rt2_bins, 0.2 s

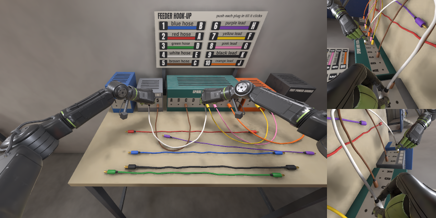R 677 -219 118, 69 1 -72, -1 100 0, 4, tips 15 33 124, 16 58 126, 7 45 63, -11 43 56, -22 42 51. L 669 89 118, 68 2 -73, -3 100 0, 3, tips 15 -35 124, 16 -60 125, 7 -45 62, -10 -43 56, -22 -41 51. Base. Camera 111 0 517, 79 1 -62, 1 -100 0

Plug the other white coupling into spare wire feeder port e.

0 130 128 111 128 137 130 255 128 128 128 128 128 128 128 128 128 128 128 128 128 128 128 130 130 111 128 140 124 255 128 128 128 128 128 128 128 128 128 128 128 128 128 128 128 128 128 128
